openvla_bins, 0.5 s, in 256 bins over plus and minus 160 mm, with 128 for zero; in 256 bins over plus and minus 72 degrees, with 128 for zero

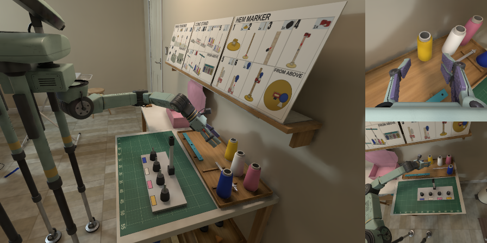R 161 82 863, 72 69 12, -24 40 -89, 71. Base. Camera 549, 4 -90 -43

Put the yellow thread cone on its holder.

130 128 129 129 127 128 151 128 128 128
